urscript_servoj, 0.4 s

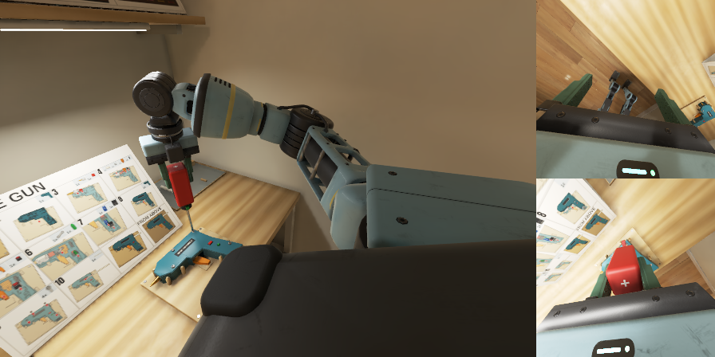R joints 115 66 -71 94 86 -105 65, 511 -444 234, 6 -5 -100, -61 -79 0, 42. L joints 126 48 -68 106 -75 115 -94, 455 253 330, 0 -1 -100, 41 -91 1, 110. Torso joints 399. Base. Head -70 34. Camera 146 -83 543, 28 -79 -55, -94 -34 0
servoj([2.0016, 1.1571, -1.2380, 1.6460, 1.5003, -1.8304, 1.1258]) # right
rq_move(158) # right
servoj([2.2037, 0.8429, -1.1871, 1.8494, -1.3101, 2.0116, -1.6322]) # left
rq_move(0) # left
set_torso([0.399])
set_base([0.000, 0.000, 0.0000])
set_head([-1.2262, 0.5848])

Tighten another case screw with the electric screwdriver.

servoj([2.0021, 1.1576, -1.2328, 1.6484, 1.4999, -1.8347, 1.1270]) # right
rq_move(181) # right
servoj([2.2048, 0.8443, -1.1862, 1.8511, -1.3089, 2.0121, -1.6314]) # left
set_base([0.000, 0.000, 0.0001])
